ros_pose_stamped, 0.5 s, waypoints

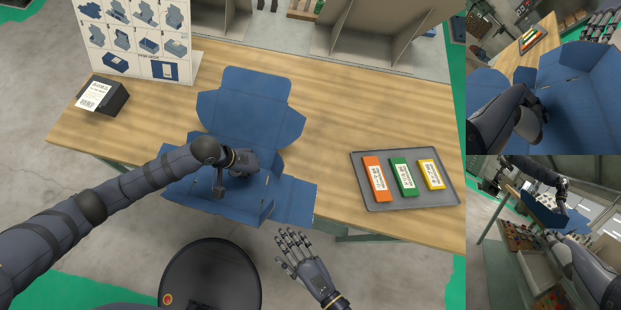R 262 -234 798, 32 35 -88, 60 65 47, 30, tips 55 104 74, 27 144 96, 5 153 102, -17 145 97, -40 123 85. L 463 -35 863, -1 1 -100, -40 92 2, 0, tips 21 -44 81, 19 -39 120, 6 -44 74, -10 -40 66, -22 -39 60. Base. Camera 254 -60 1527, 37 11 -92, 28 -96 -1
right_pose: {position: {x: 0.2615, y: -0.2341, z: 0.7984}, orientation: {x: 0.353, y: 0.903, z: 0.227, w: 0.086}}
right_gripper: {position: 0.0297}
right_thumb: {thumb_x: 0.0552, thumb_y: 0.1039, thumb_z: 0.0742}
right_index: {index_x: 0.0270, index_y: 0.1439, index_z: 0.0964}
right_middle: {middle_x: 0.0046, middle_y: 0.1533, middle_z: 0.1017}
right_ring: {ring_x: -0.0173, ring_y: 0.1445, ring_z: 0.0971}
right_little: {little_x: -0.0402, little_y: 0.1229, little_z: 0.0851}
left_pose: {position: {x: 0.4630, y: -0.0355, z: 0.8626}, orientation: {x: 0.205, y: -0.979, z: -0.008, w: 0.001}}
left_gripper: {position: 0.0000}
left_thumb: {thumb_x: 0.0210, thumb_y: -0.0443, thumb_z: 0.0806}
left_index: {index_x: 0.0191, index_y: -0.0390, index_z: 0.1203}
left_middle: {middle_x: 0.0060, middle_y: -0.0438, middle_z: 0.0744}
left_ring: {ring_x: -0.0101, ring_y: -0.0403, ring_z: 0.0662}
left_little: {little_x: -0.0221, little_y: -0.0388, little_z: 0.0599}
base: {forward: 0.0000, left: 0.0000, turn_left: 0.000}

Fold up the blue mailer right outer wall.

right_pose: {position: {x: 0.2979, y: -0.2247, z: 0.7690}, orientation: {x: 0.357, y: 0.902, z: 0.225, w: 0.087}}
right_gripper: {position: 0.0299}
right_thumb: {thumb_x: 0.0552, thumb_y: 0.1038, thumb_z: 0.0743}
right_index: {index_x: 0.0269, index_y: 0.1434, index_z: 0.0968}
right_middle: {middle_x: 0.0046, middle_y: 0.1538, middle_z: 0.1013}
right_ring: {ring_x: -0.0183, ring_y: 0.1450, ring_z: 0.0974}
right_little: {little_x: -0.0394, little_y: 0.1230, little_z: 0.0850}
left_pose: {position: {x: 0.4602, y: -0.0312, z: 0.8510}, orientation: {x: 0.208, y: -0.978, z: -0.014, w: 0.007}}
left_thumb: {thumb_x: 0.0220, thumb_y: -0.0442, thumb_z: 0.0808}
left_index: {index_x: 0.0182, index_y: -0.0390, index_z: 0.1207}
left_middle: {middle_x: 0.0059, middle_y: -0.0435, middle_z: 0.0745}
left_ring: {ring_x: -0.0102, ring_y: -0.0399, ring_z: 0.0667}
left_little: {little_x: -0.0217, little_y: -0.0385, little_z: 0.0607}
base: {forward: -0.0001, left: 0.0000, turn_left: -0.001}
